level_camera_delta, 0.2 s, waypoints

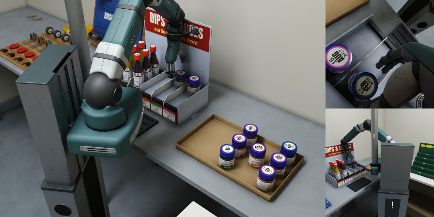R 49 782 1402, 27 91 32, -51 42 -75, 68, tips 15 5 124, 24 88 125, 6 88 125. Base. Camera 963, -2 58 81, 100 3 0

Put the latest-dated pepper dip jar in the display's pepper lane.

R507480481500513498500t500500500i500501500m500501500
